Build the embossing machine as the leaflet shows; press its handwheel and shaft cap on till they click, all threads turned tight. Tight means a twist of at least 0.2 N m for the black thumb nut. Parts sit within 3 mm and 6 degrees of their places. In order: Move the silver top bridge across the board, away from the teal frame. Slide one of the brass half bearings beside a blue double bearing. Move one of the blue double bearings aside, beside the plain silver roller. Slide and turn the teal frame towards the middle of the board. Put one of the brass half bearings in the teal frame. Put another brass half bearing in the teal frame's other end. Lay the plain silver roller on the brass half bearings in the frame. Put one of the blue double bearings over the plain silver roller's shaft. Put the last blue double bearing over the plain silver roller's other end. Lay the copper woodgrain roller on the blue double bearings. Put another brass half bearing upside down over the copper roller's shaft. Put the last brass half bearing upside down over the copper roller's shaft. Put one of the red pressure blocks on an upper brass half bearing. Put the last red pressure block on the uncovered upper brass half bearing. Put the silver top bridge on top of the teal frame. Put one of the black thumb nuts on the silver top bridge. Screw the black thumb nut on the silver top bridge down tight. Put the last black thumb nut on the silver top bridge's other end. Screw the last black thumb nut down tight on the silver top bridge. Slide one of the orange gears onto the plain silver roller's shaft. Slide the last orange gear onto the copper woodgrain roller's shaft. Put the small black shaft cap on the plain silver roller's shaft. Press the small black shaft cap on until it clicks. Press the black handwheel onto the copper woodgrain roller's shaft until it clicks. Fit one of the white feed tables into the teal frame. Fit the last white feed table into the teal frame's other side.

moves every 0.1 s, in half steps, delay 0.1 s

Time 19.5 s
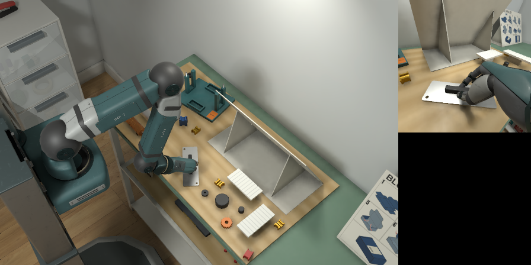C552 R487862496514581556597500475000t514537623i519559626m507545562e476736481

R497506496529518489500
R497506496531516489500t506520492
R499506496529516489500
R499506496519510493500
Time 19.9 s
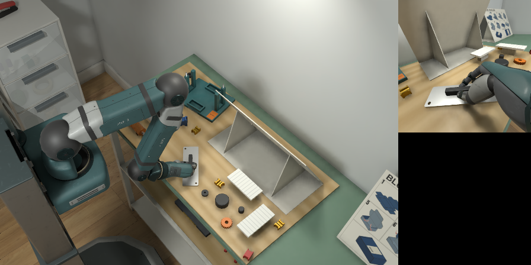C552 R487862496527567569593500463000t513538624i519560626m506545562e479747482

Rt505521491i501477489
hold
hold
Rt504517494i503483493
Rt502506498i501494498
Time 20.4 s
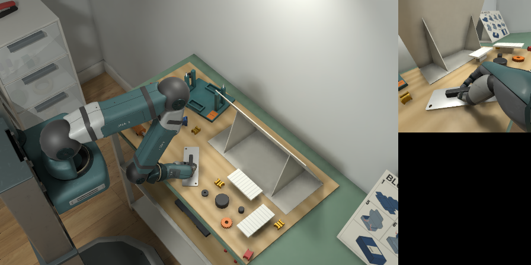C552 R487861495531563571592499461001t512536624i516559625m506545562e479752482

Rt500499500i500501500
Rt500497500i499503500
Rt500495500i499505500
Rt502491500i500507499m500499505
Rt503491501i500505500m500497507
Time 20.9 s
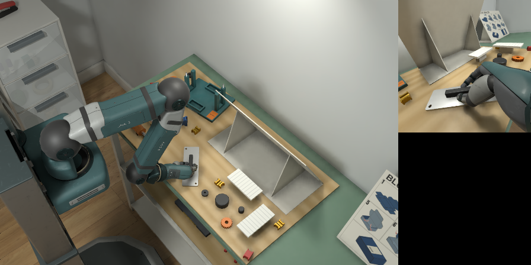C552 R487861495531563571592499461008t512532624i515564626m506545562e480752482

Rt503495501m500500509
Rt502499500m500500508
Ri500499500m501500507
Rt500501500m500501508
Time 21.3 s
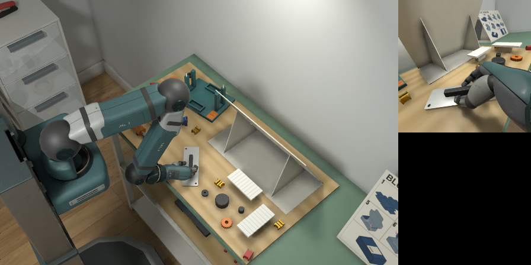C552 R487862494532562571592499460014t515526624i515568626m506542571e480752482

Rm500502509
Rm500503508
R503508508500498502500m500504507
R506504509489494506500m500504507
R510500511478488512500
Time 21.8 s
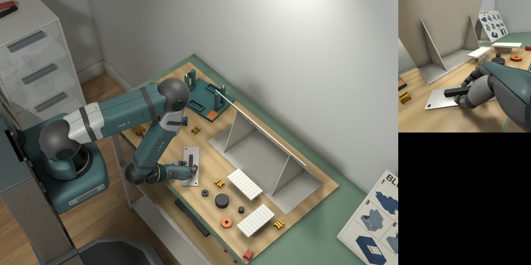C552 R487861494531563571592499460014t515526624i515568626m507542575e480752481

R508498513474484512500
R504496512471482511500
R501494508471480509500m500500501
R503494506471478507500m500499495
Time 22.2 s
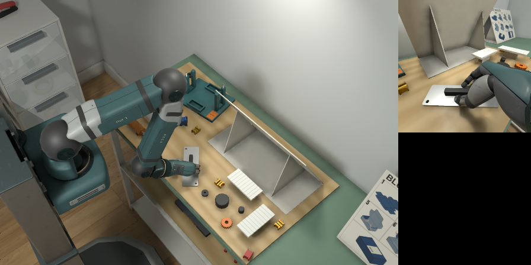C552 R488862495519577561595500470015t515526624i515567626m507546581e477740481

R503496506471476507500m500498494
R503498506472476505500m500498494
R503498506474476504500m500499498
R503498504476476502500m500500498
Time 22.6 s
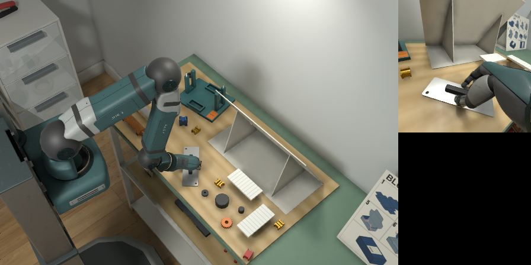C552 R488861496507589546599500486014t515526624i515567626m507544576e474730481

R500498502484484501500
hold
hold
Rt500505500i500495500
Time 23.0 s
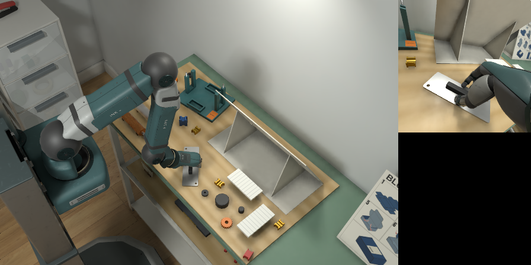C552 R488861496501593535600500498014t515526624i515567626m507544574e472726480

hold
Rt500505500i500494500
Rt500505500i500494500
Rt500504500i501494500
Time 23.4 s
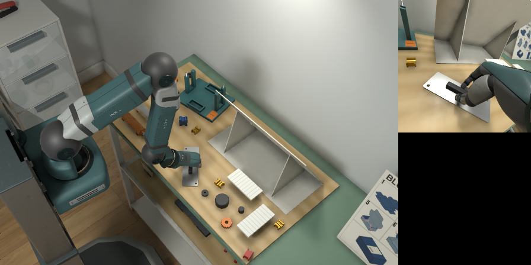C552 R488861496501593536600500497007t515531624i515562626m507544574e472726480

Rt500505500i501494500
Rt500505498i501494498
Rt501514495i502485494m500500497
Rt502523490i504476488
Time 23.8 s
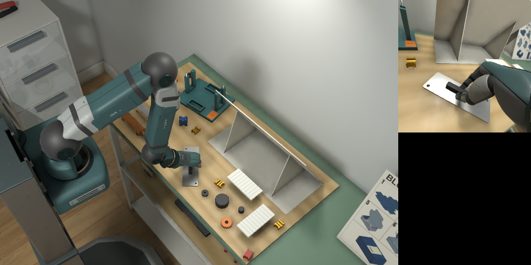C552 R488861496501593536600500497003t515533625i516558626m507544574e472726480

Rt503525489i505475488m500500497
Rt503526489m500500497
Rt503525490m500500497
Rt504525490m500500497
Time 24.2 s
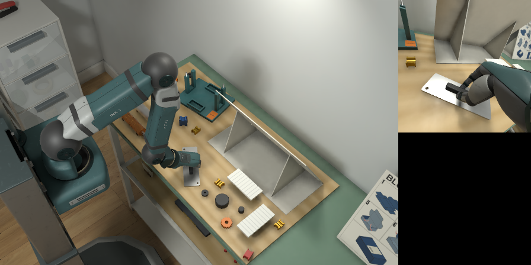C552 R488861496501593536600500497001t514535624i516557625m507544570e472726480

Rm500500497
hold
R500498500m500500497
R500496500
R500494500502502500500m500500497
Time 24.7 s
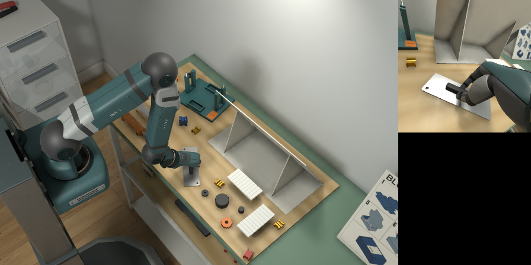C552 R488861496501593536600500497001t514534624i516557625m507544565e472726480

R500496498510510500500
R499500496518520499500
R497502494524524498500
R495502495528524495500
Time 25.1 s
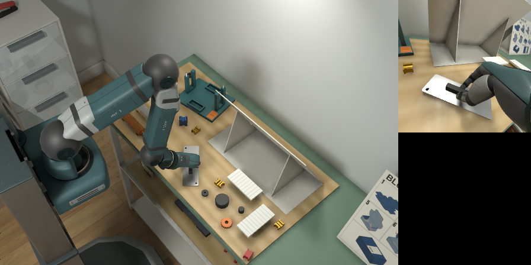C552 R488861496505590544599500488001t514534624i516557625m507544563e473728480

R495502497530524495500
R497504496529522493500t506525490m500501499
R497504496529520491500
R495504495529518491500
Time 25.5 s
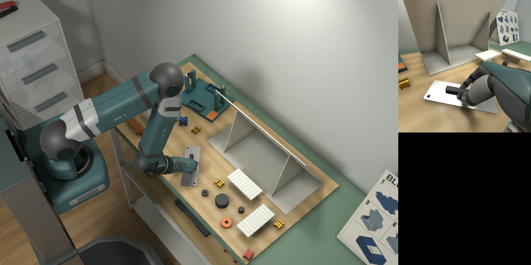C552 R488861496518579559596500472001t513535624i516557625m507545563e476736481

R495504495531518489500
R497504496531516489500
R498504498519510493500t508525490i505476489
hold
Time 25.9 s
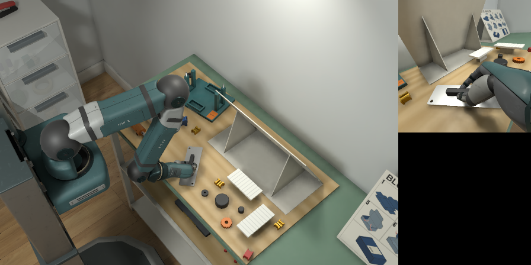C552 R488861495530563571592500461001t513535624i516557625m507545562e479749482

R500502500
R500504500
hold
hold
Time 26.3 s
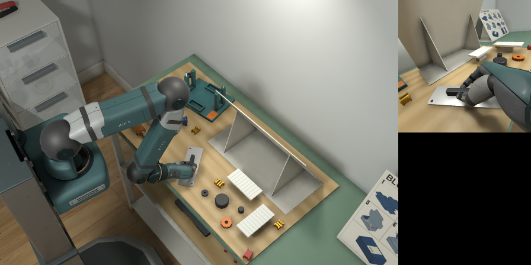C552 R488862495531562572592500460001t514535624i516557625m507545562e479751482

hold
Rt504513496i502487496
Rt499500500i500500501
Rt500498500i500502500
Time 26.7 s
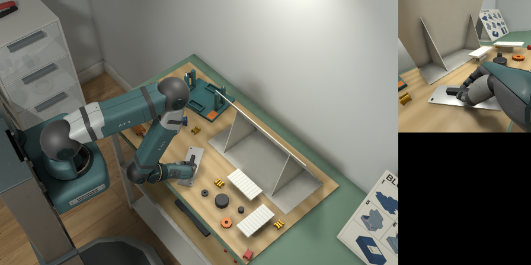C552 R488862495531562572592500460002t514534624i516558626m507545562e479751482

Rt500496500i500503499
R500500500t500492500i499508499m500500502
Rt501492500i499509499m500499507
Rt501496500i500506500m500499505
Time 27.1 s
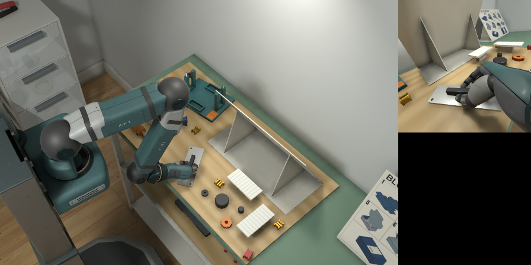C552 R488862495531562572592500460011t514528624i515564625m507545563e479752482

Ri500502500m499499507
Rm499501504
Ri500499500
Rm500500502
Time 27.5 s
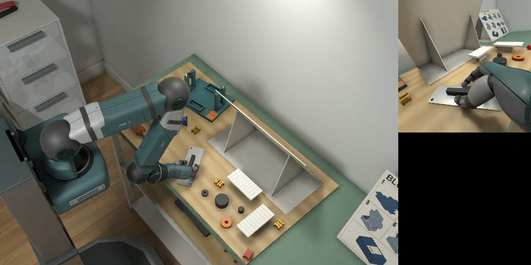C552 R488862495531562572592500460016t515526624i515568625m506544571e479751482

Rm500500502
hold
R500494500m500500502
R500480502m500499502
R501470504498498498500
R502468510494494499500
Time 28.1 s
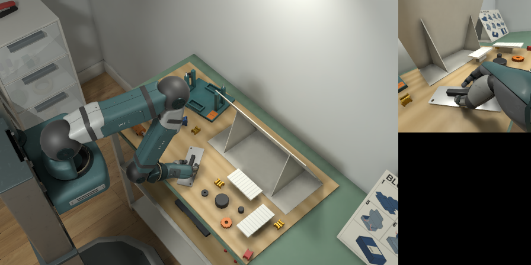C552 R488860495531562572592500460015t515526624i515568625m506544574e479750482

R503472518488488498500
R502480524481482497500
R503488530477480498500t500492500i500509500
R503494532475476498500
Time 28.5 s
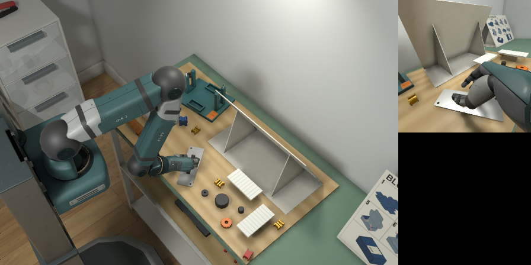C552 R488854498527568568595495468015t515526624i515567625m506543574e477740483

R506496534473476496500
R506496536473474496500
R504496536475474494500
R504496536475474494500
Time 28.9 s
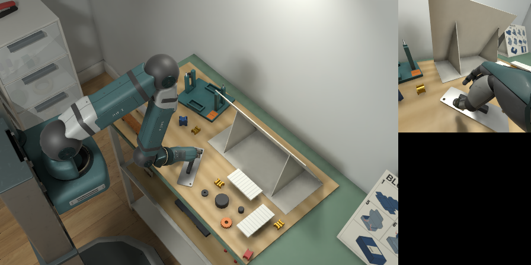C552 R489854505517580558598489486027t515518624i515576625m506543574e472732486

R504496536475474496500
R504496536475474496500
R504496536475472494500
R502498536475472494500
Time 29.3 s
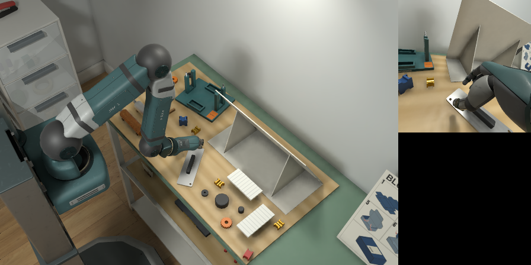C552 R490853512510589545599485508027t515518624i515576625m506543574e467725489

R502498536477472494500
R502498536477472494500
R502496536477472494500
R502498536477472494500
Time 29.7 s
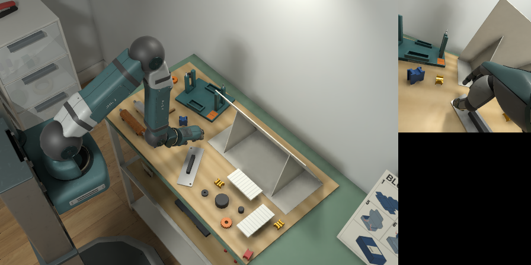C552 R490853518507595530594484531027t515518624i515576625m506543574e463721492

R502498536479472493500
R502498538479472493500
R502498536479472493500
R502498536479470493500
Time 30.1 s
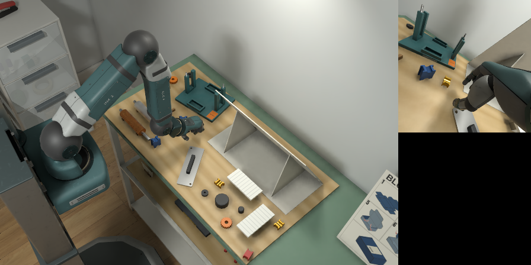C552 R491853525506599516585486552027t515518624i515576625m506543574e459718494

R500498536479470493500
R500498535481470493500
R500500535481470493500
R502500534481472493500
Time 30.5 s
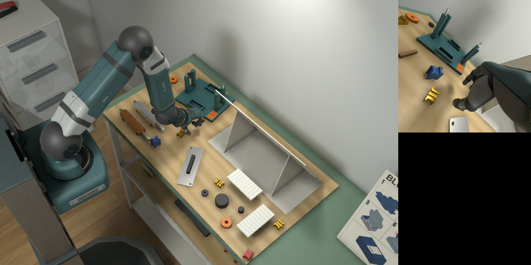C552 R491853532509600502571492570027t515518624i515576625m506543574e455716497

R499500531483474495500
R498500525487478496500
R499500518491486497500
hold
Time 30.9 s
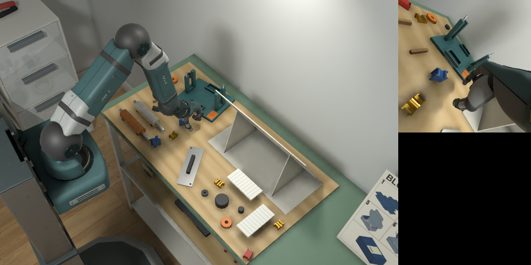C552 R492853538514599491556499583027t515518624i515576625m506543574e453716499

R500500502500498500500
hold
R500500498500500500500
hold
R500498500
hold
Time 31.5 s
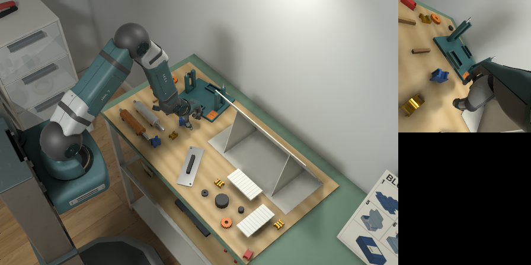C552 R492853539515598490553500585027t515518624i515576625m506543574e453716499

hold
R485488496499502504500i500499500
R470476491500506510500
R457470487498510514500
